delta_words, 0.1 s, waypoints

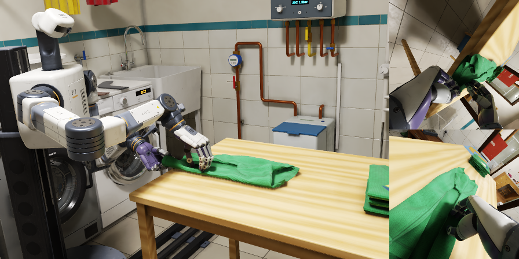R -19 493 1258, 0 100 0, 93 0 -37, 28, tips 15 25 124, 21 69 125, 4 68 125, -13 69 122, -28 71 109. L -120 489 1332, 60 -27 -75, -33 -94 7, 0, tips 16 -41 125, 21 -54 126, 4 -46 125, -13 -47 122, -27 -49 109. Base. Camera 1314, -2 28 96, 100 7 0

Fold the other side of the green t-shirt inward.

R down 4 ccw 1 open 1t500499500i500500500m500501500r500500500 L right 0 tipaway 0t503464480i498523489m500508494r500500500l500499500
